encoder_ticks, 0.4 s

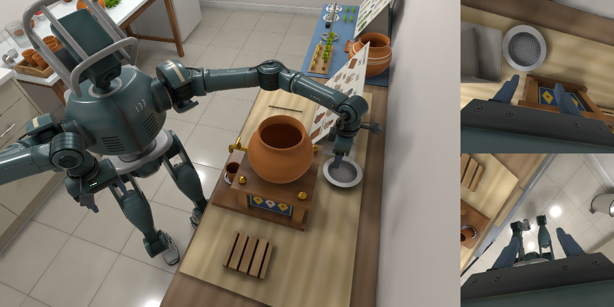R joints 133 43 -102 122 -54 90 -104, 320 -140 308, 0 1 -100, -1 -100 -1, 74. L joints 94 59 -89 53 -91 96 30, 522 533 175, 0 0 -100, 59 -81 0, 70. Torso joints 386. Base. Camera 859 -34 955, -56 29 -78, 55 83 -9
3567,2539,890,3431,1436,3070,860,74,3122,2718,1040,2654,1011,3136,2393,70,386,0,0,2048

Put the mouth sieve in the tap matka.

3567,2539,890,3432,1436,3070,860,74,3012,2652,1041,2447,1028,3024,2250,70,386,0,0,2048
